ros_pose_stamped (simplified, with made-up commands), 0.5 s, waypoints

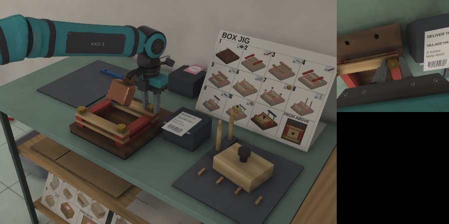R 626 -224 94, 0 0 -100, -13 -99 0, 34. Base. Camera -252 -759 730, 74 40 -54, 47 -88 -1
pose: {position: {x: 0.6264, y: -0.2238, z: 0.0936}, orientation: {x: -0.998, y: 0.064, z: -0.001, w: 0.000}}
gripper: {position: 0.0341}
base: {forward: 0.0000, left: 0.0000, turn_left: 0.000}

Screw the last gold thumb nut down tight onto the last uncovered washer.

pose: {position: {x: 0.6261, y: -0.2231, z: 0.0930}, orientation: {x: -0.999, y: -0.047, z: 0.000, w: 0.001}}
base: {forward: 0.0001, left: 0.0000, turn_left: 0.000}
